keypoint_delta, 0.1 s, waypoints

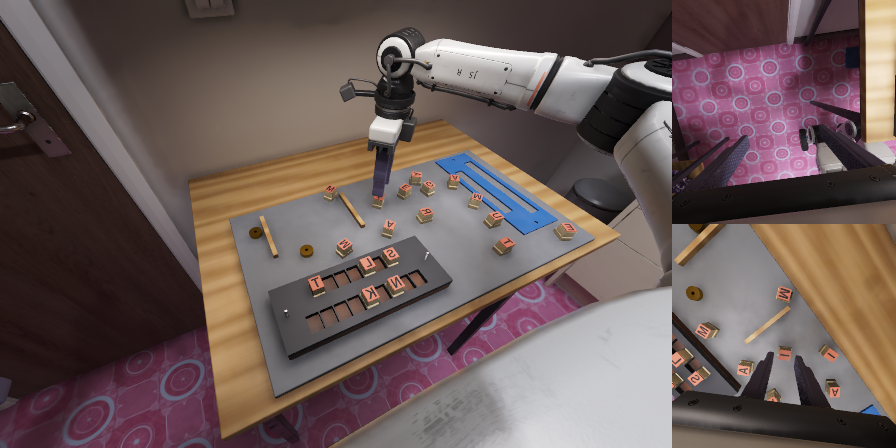R 102 385 482, 0 100 0, 38 0 93, 38. L -418 322 34, 0 100 0, 90 0 43, 128. Base. Head -25 47. Camera 462, 0 73 68, 100 0 0

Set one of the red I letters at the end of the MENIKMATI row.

R499500499502499502500499502 L501500500500500500499500502 B500500500 E501500
